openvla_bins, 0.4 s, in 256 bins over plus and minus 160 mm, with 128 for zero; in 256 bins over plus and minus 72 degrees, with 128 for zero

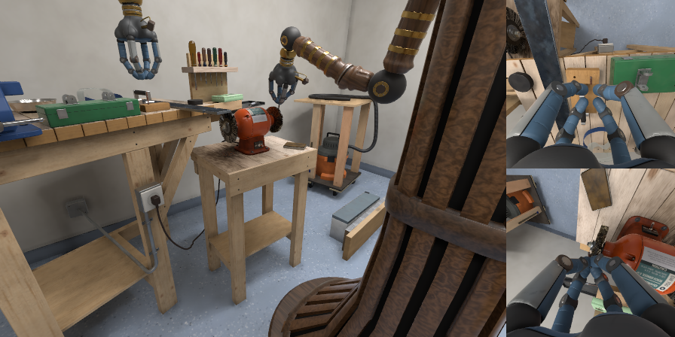R 130 -334 1146, -7 65 76, -99 2 -11, 0, tips 0 -9 178, 9 -1 179, 0 9 178, -9 -1 179. L -401 -345 859, 1 92 39, 7 39 -92, 20, tips 0 20 179, 20 0 178, 0 -20 179, -20 0 179. Base. Camera 1123, -1 -92 -39

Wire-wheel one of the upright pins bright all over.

129 128 128 133 78 70 0 128 128 128 128 128 128 128 128 128 128 128 128 128 128 128 128 128 128 27 128 128 128 128 128 128 128 128 128 128 128 128 128 128 128
